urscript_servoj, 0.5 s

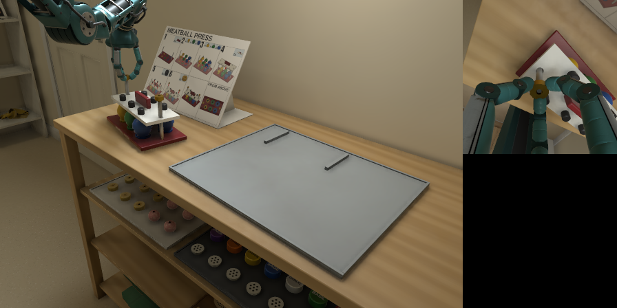R joints -43 38 67 37 -88 116, 422 404 151, 0 0 -100, 36 -93 0, 18, tips 0 -18 152, 15 9 152, -15 9 151. Torso joints 822. Base. Camera 149 -738 468, 46 76 -47, 87 -50 3
servoj([-0.7446, 0.6645, 1.1628, 0.6412, -1.5422, 2.0214])
rq_move(223)
set_thumb([0.000, -0.018, 0.152])
set_index([0.015, 0.009, 0.152])
set_middle([-0.015, 0.009, 0.151])
set_torso([0.822])
set_base([0.000, 0.000, 0.0000])

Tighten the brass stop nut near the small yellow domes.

servoj([-0.8092, 0.5481, 1.3815, 0.3045, -1.2996, 2.6862])
rq_move(249)
set_thumb([0.000, 0.002, 0.141])
set_index([-0.010, -0.006, 0.135])
set_middle([0.008, -0.005, 0.137])
set_base([0.000, 0.000, 0.0005])
